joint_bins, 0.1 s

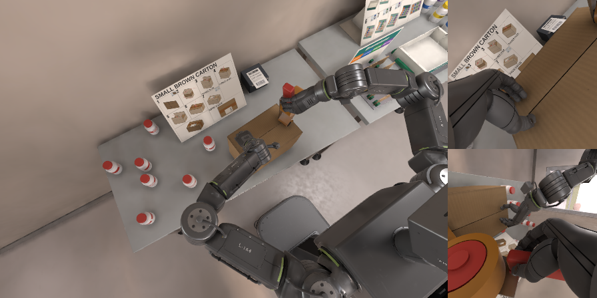R joints 78 48 -58 119 -99 69 128, 511 -98 401, 70 -1 -71, -19 96 -20, 16, tips 8 21 104, 18 48 105, 4 50 104, -10 52 103, -23 53 92. L joints 95 35 -110 112 48 -62 83, 522 66 220, 1 0 -100, -98 18 -1, 30, tips 13 -21 103, 17 -63 104, 4 -65 104, -11 -67 103, -23 -69 92. Torso joints 790. Base. Camera 287 266 1061, 31 -12 -95, -56 -83 -8

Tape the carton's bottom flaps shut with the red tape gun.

128 128 128 128 128 128 128 2 129 129 128 128 128 128 128 128 128 128 128 128 128 128 128 128 128 128 128 128 128 128 131 128 128 128 128 128 128 128 128 128 128 128 128 128 128 128 128 128 128 128
